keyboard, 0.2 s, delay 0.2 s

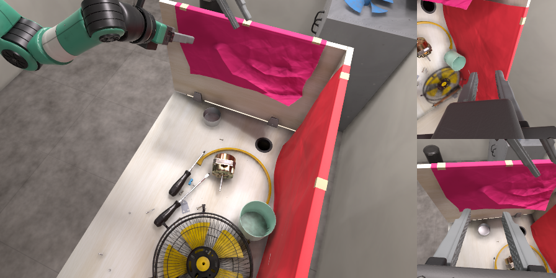R -73 436 559, 44 64 63, 82 0 -57, 50. L 81 419 597, 53 62 -57, 70 -71 -12, 28. Base. Camera 1714, 0 86 50, 100 0 0

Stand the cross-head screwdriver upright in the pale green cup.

B 7 -58 0.0
